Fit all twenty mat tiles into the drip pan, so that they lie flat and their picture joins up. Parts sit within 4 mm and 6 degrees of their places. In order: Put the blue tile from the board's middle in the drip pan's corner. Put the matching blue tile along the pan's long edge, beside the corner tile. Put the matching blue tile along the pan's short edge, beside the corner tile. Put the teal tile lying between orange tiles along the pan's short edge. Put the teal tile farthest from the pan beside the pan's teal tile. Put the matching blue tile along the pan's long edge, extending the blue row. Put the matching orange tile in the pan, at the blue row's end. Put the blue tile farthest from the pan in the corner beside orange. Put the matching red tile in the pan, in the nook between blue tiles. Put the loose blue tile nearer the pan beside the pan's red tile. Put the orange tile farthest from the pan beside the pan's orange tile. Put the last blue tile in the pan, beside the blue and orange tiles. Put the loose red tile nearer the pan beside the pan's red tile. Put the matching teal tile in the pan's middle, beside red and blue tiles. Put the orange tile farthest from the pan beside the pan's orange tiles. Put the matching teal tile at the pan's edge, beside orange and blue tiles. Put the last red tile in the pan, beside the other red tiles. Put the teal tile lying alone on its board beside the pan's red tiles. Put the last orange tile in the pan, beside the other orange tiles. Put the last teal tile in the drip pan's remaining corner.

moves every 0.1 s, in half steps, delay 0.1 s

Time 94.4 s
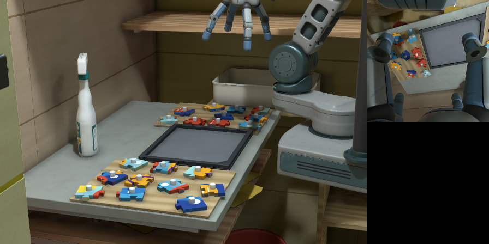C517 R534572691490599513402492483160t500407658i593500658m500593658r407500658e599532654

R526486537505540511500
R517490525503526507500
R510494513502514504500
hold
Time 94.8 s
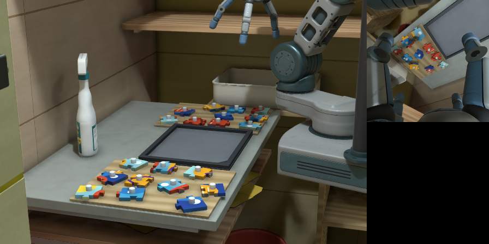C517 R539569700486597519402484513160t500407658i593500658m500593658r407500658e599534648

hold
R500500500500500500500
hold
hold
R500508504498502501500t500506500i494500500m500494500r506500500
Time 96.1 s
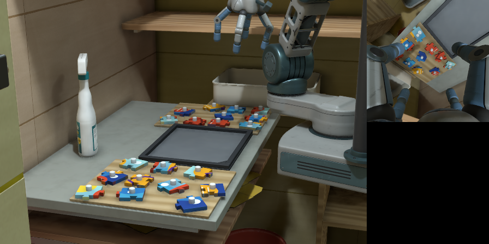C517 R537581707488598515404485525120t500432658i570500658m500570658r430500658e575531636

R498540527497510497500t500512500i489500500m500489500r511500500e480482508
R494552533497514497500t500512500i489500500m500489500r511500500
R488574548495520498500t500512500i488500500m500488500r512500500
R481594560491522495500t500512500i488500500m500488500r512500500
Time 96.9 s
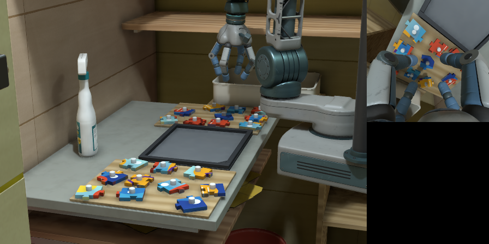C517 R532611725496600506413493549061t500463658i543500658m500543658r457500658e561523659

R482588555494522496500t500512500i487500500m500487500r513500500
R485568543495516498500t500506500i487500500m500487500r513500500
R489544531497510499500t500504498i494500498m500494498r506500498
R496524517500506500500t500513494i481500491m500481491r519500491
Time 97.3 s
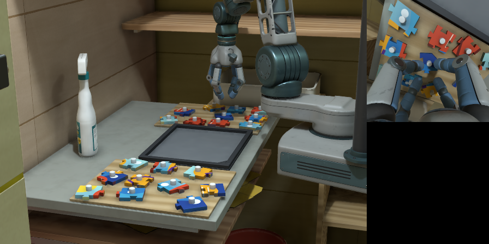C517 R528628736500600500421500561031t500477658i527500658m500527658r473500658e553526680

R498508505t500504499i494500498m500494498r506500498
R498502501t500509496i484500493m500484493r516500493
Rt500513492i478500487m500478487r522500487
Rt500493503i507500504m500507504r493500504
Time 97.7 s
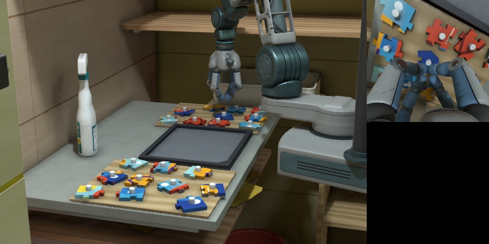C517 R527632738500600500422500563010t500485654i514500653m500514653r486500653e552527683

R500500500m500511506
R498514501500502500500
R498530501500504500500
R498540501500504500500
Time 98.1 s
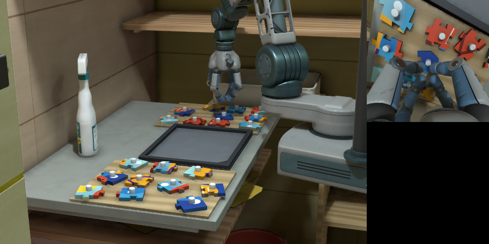C517 R527633738500600500423500563021t500479657i519500656m500519657r481500656e552527684

R498538501
R499530498
R499520498
R500510500
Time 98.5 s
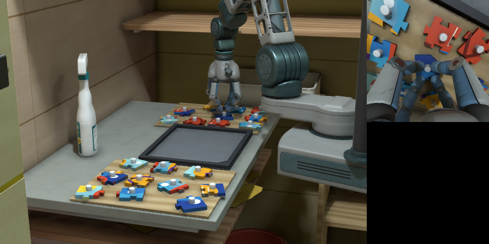C517 R527640738500600500424500565024t500478657i521500657m500521657r479500657e550529688

hold
hold
hold
R500502500
R500504500
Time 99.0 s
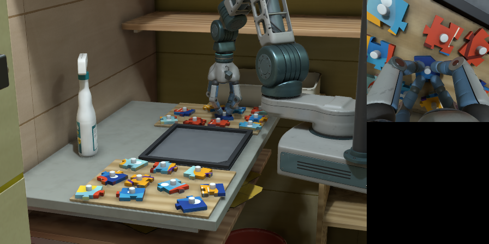C517 R527642738500600500424500565024t500478657i521500657m500521657r479500657e549529688

R500506500
R500506500
R500508500
R502508499
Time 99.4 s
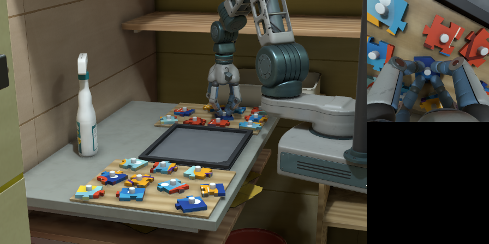C517 R527643738500600500424500565024t500478657i521500657m500521657r479500657e549530689

R502506499
R500500500
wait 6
R500502500501500497500t500505500i496500500m500495500r504500500
hold
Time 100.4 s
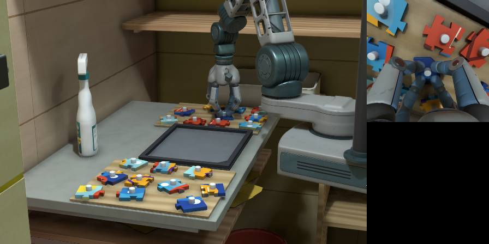C517 R527643738500600500424500565024t500479657i521500657m500521657r479500657e549530689

R500502500500500500500t500505500i496500500m500495500r504500500
Rt500505500i496500500m500495500r504500500
Rt500501500i496500500m500495500r504500500
Rt500499500i496500500m500495500r504500500
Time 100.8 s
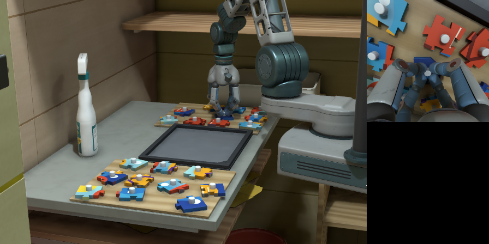C517 R527643738500600500424500565012t500484658i516500657m500516657r484500657e549530689

Rt500501499i499500499m500499499r501500499
Rt500506498i495500497m500495497r505500497
Rt500509496i491500495m500491495r509500495
Rt500509496i488500494m500488494r512500494
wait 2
R500498500
R500492500
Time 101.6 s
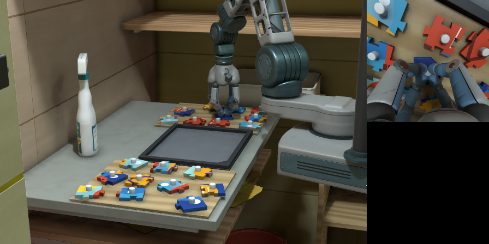C517 R527643738500600500424500565009t500486657i514500657m500514657r486500657e549530689

R500482500
R499474498
R498470490500496500500
R496468476500492500500
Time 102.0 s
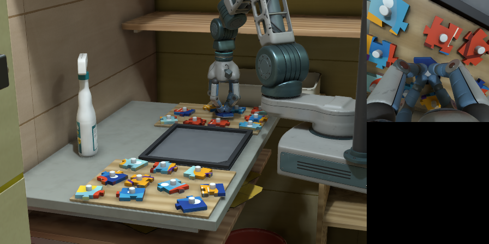C517 R527639738500600500424500564009t500486657i514500657m500514657r486500657e550529687

R494472448500484500500
R489478422499474498500
R486486400499466498500
R483494386500462500500
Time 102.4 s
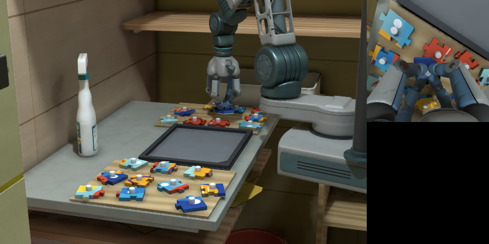C517 R525634726500600501415500553009t500486657i514500657m500514657r486500657e551525677

R484498379498460501500
R484500379497460499500
R483500380499460498500e508496406
R483500380499460498500e500498396
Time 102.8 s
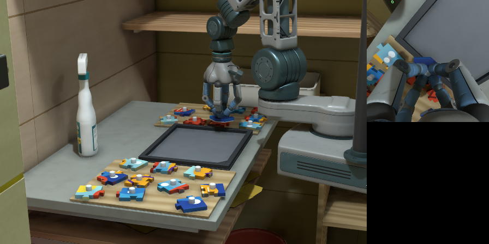C517 R522634701500600501404500527009t500486657i514500657m500514657r486500657e556523659

R484500377498460501500e500500396
R484500379498460501500e506500400
R485500381499458498500e511500407
R484500377499458498500e516500413
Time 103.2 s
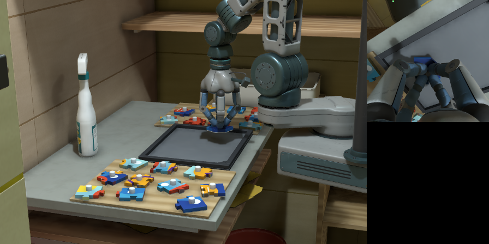C517 R519634675500600500400500498009t500486657i514500657m500514657r486500657e557522637

R482500378499460498500e518500419
R483500381500462500500e520500429
R485504391498464501500e519500442
R488508408498468501500e513502458
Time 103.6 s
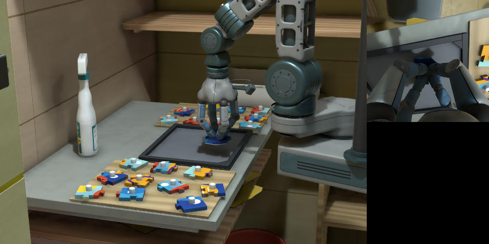C517 R516634650500600501405501469009t500486657i514500657m500514657r486500657e561523620

R491512437497478499500e505504474
R495514463500488500500e499502487
R498510484500494500500
hold
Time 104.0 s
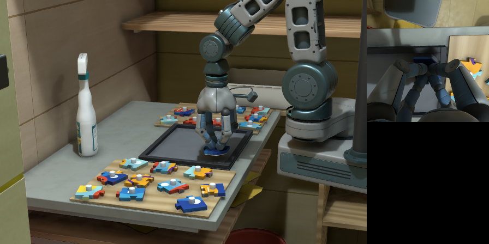C517 R515637639501600500410501456009t500486657i514500657m500514657r486500657e563523614

hold
hold
hold
R498510501
R498520501500502500500
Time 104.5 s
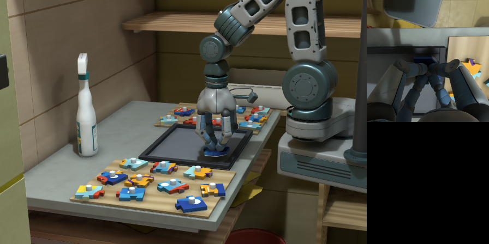C517 R515637638501600500410501456009t500486657i514500657m500514657r486500657e562523614

R499522503
R501518502
R502514499
R502512499i489499495r510499495e495508498
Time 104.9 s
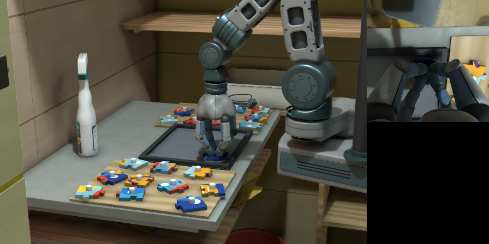C517 R515641639501600500410501457009t500486657i514500657m500514657r486500657e559523616

R500512500e497508497
R500510500i489499495r510499495e496506500
R498506501i489499494r510499495
Ri489499494r510499495
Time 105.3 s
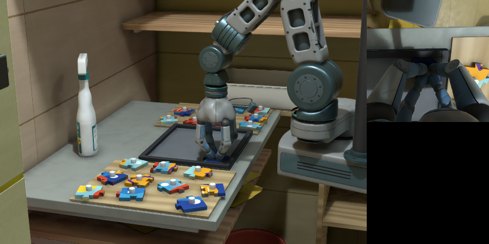C517 R515643638501600500410501457009t500486657i514500657m500513657r486500657e558525616

Ri489499494r510499494
Ri489499494r510499494
Ri489499494r510499494
Rt500504498i494499497m500494497r505499497
Rt500499500i500500501m500500501r500500501
Rt500498500i502500500m500502500r498500500
Rt500496500i504500500m500504500r496500500
Rt500495500i506500500m500507500r494500500
Rt500495500i507500500m500508500
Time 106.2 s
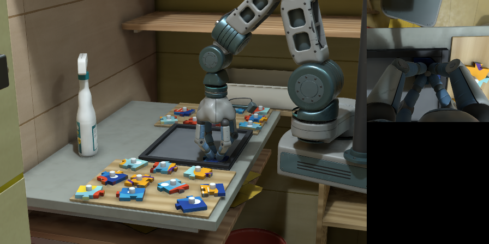C517 R515643638500600500410500457013t500483657i516500657m500515657r484500657e558525616

Rt500496500i506500500m500508500
Rt500497500i505500500m500506500
R500494500
R500480500i501500500
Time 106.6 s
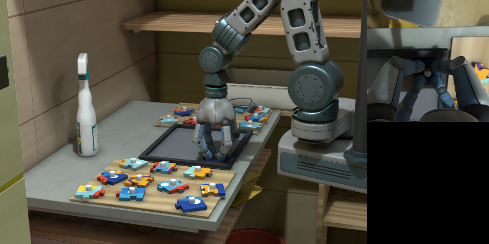C517 R515643638501600500410501457026t500478657i523500657m500523657r480500657e558525616

R499464507t500504499i494500498m500495498r505500498
R498454516t500507497i489500496m500489496r510500496
R495454539500502500500t500501500i499500500m500500501r501500500
R489462567t500501500i498500500m500498500r502500500
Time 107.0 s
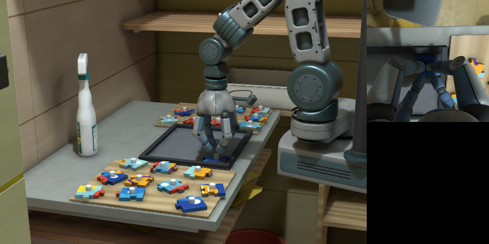C517 R515637640500600500410501456020t500481656i519500655m500520655r483500655e562524614

R484474593500502500500t500497502i503500502m500503502r496500502
R481486612500504500500i503500502r495500502
R481494622
R481498627500504500500m500501501
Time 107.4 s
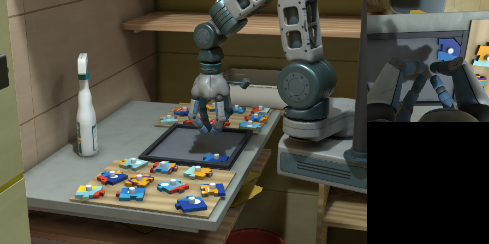C517 R512631657500600500409500458022t500479657i520500657m500520656r482500657e557524620

R481500627
R480500625
R480500625502504499500
R480500625
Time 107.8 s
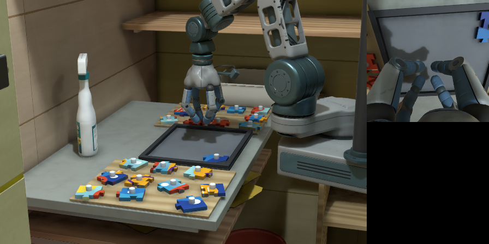C517 R507631683501600500408500460024t500479657i521500657m500522657r479500657e546527638

R480500625501504502500e465532588
R480500625501504502500
R480500625
R479500628503504501500
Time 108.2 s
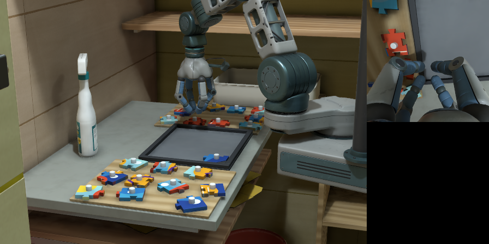C517 R502631709501600499407501463024t500479657i521500657m500522657r479500657e538533657

R481502627
R482500624501504502500
R481500616501504502500
R483502605
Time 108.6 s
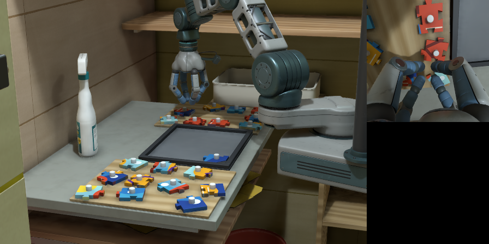C517 R498631736501600500406501465024t500479657i521500657m500522657r479500657e532541678

R487504579503502501500
R491504551
R495502526
R498500510
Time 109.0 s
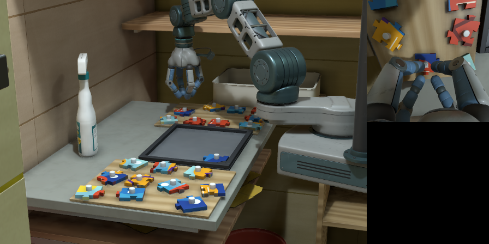C517 R495631753501600500406501466024t500479657i521500657m500522657r479500657e529549692

R501500502
hold
hold
R500518500
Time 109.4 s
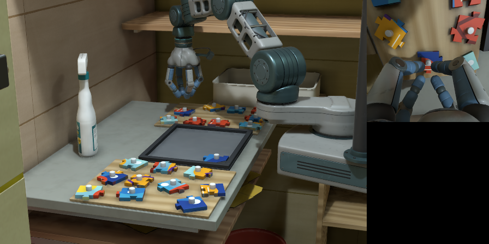C517 R494631754501600500406501466024t500479657i521500657m500522657r479500657e529549693

R498534501
R498546501
R500544500e494522502
R502536499
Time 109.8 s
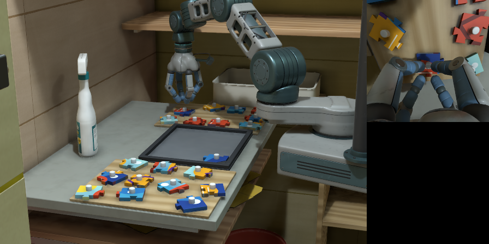C517 R494637754501600500406501466024t500479657i521500657m500522657r479500657e528551694

R499524498
R500514500
R500510500
hold
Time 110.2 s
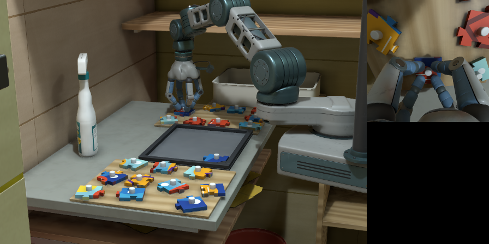C517 R494643754501600500406501466024t500479657i521500657m500522657r479500657e528554695

hold
Rt500505500i495500500m500495500r505500500
hold
Rt500505500i495500500m500495500r505500500
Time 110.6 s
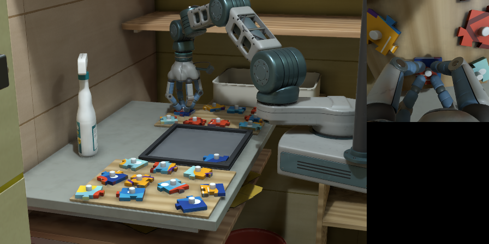C517 R494643754501600500406501466019t500481658i519500658m500519657r481500658e528554695

Rt500505500i495500500m500495500r505500500
Rt500505500i495500500m500495500r505500500
Rt500501500i499500500m500499500r505500500
Rt500503498i496500497m500496497r504500497
Rt500506496i491500495m500491495r509500495
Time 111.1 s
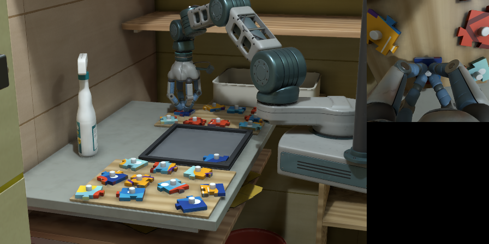C517 R494643754500600501406501466011t500485658i516500658m500515658r486500658e528554695

Rt500509495i486500493m500487493r512500493
Rt500508496i487500494
hold
Ri488500494
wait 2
R500498500
R500492500
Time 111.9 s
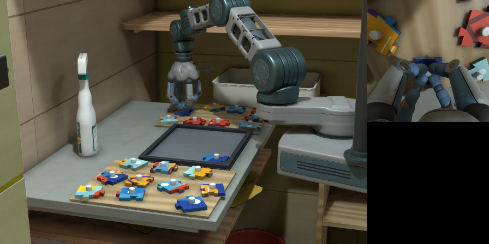C517 R494643754501600500406501466009t500486657i514500657m500514657r486500657e528554695

R500482500
R501474497
R502470490
R505468476
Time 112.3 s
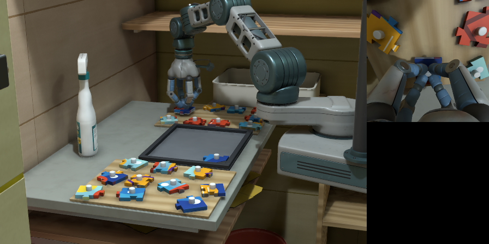C517 R494640754501600501406501466009t500486657i514500657m500514657r486500657e528553694

R511470448500498500500
R517476421500496500500
R524486395
R527494383498496501500
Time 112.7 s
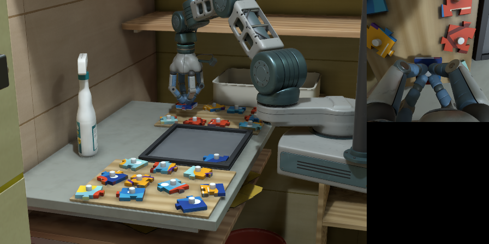C517 R497635744500600501406500465009t500486657i514500657m500514657r486500657e530546685

R529498376497496499500
R529498376499496498500
R529498376499496498500
R530498375
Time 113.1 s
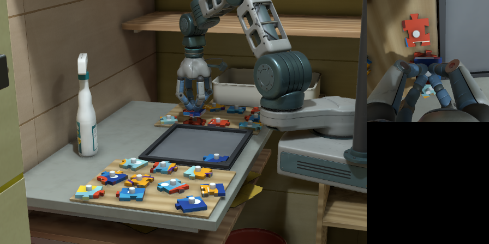C517 R503634719500600501407500463009t500486657i514500657m500514657r486500657e536535664

R530500375499496498500
R529500376
R529500376497496499500
R529500376497496499500
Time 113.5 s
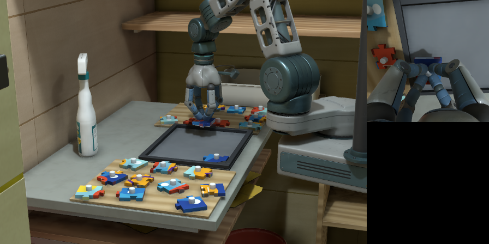C517 R510634693500600501408500460009t500486657i514500657m500514657r486500657e544528644

R527500376
R527500378499496498500
R526504390
R522508407
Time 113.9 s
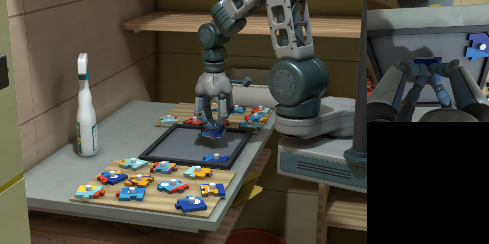C517 R516634667500600501409500458009t500486657i514500657m500514657r486500657e555524626

R514512436497498499500
R508514462
R502510484
hold
